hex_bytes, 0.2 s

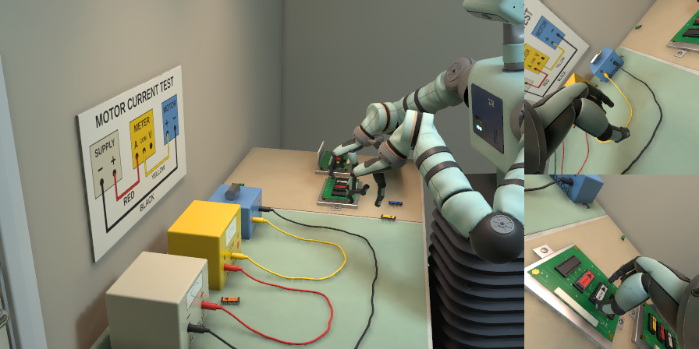R 226 588 1525, 0 100 0, -98 0 22, 25, tips 12 14 104, 13 65 106, 5 37 57. L 229 516 1187, 0 100 0, 97 0 -26, 30, tips 13 -10 105, 13 -69 105, 5 -37 63. Base. Camera 638, 0 36 93, 100 0 0

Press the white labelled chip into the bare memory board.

7FD7FB7E8800800800DFD80684E8008007B98008007F881D800800800800800800A04800800800800800800800800800800800800
